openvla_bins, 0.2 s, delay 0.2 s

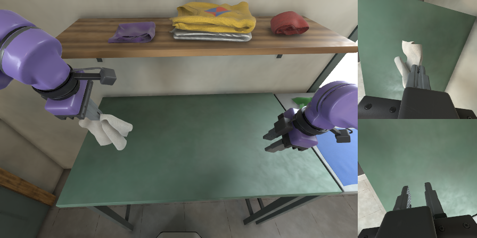R 282 74 481, -18 50 85, 14 -84 52, 30. L -221 -11 409, -1 41 91, -2 -91 41, 2. Base. Head 0 48. Camera 518, 0 -67 -74

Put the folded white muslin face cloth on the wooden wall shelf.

128 119 119 128 128 128 81 128 119 118 128 128 128 13 128 128 128 128 128
